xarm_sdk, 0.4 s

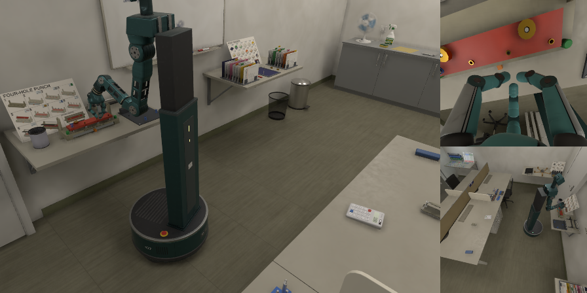R 458 -1 96, 1 0 -100, -91 -42 -1, 14, tips 0 -16 151, 13 7 151, -13 8 151. Base. Camera -908 1329 950, 32 -79 -52, -92 -39 2
arm.set_servo_cartesian([457.8, -0.6, 95.8, -179.5, -0.1, -65.2])
arm.set_gripper_position(82)
arm.move_thumb(0.0, -16.0, 151.3)
arm.move_index(12.9, 7.4, 150.9)
arm.move_middle(-13.3, 7.7, 150.8)
base.move(0.0, 0.0, 0.0)

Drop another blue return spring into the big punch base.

arm.set_servo_cartesian([396.7, -81.5, 85.0, -179.8, -0.2, -74.3])
arm.set_gripper_position(109)
arm.move_thumb(0.0, -17.6, 152.3)
arm.move_index(15.2, 9.1, 152.7)
arm.move_middle(-15.7, 9.3, 152.6)
